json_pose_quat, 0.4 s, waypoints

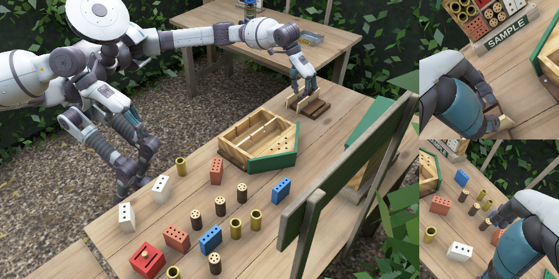R 585 -372 307, 0 0 -100, 100 0 0, 119, tips 21 -14 152, 30 130 154, 6 130 155. L 958 297 124, 1 0 -100, -94 33 -1, 21, tips 22 -38 153, 30 -78 155, 6 -79 155. Camera 1230 -882 940, -40 62 -68, 87 49 -7
{"right": {"position": [0.585, -0.372, 0.307], "rotation": [0.000, 0.707, 0.707, 0.000], "gripper": 0.119, "thumb": [0.021, -0.014, 0.152], "index": [0.030, 0.130, 0.154], "middle": [0.006, 0.130, 0.155]}, "left": {"position": [0.958, 0.297, 0.124], "rotation": [0.003, -0.579, 0.815, -0.004], "gripper": 0.021, "thumb": [0.022, -0.038, 0.153], "index": [0.030, -0.078, 0.155], "middle": [0.006, -0.079, 0.155]}}

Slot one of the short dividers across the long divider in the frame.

{"left": {"position": [0.991, 0.393, 0.099], "rotation": [0.001, -0.586, 0.810, 0.000], "index": [0.030, -0.078, 0.154]}}
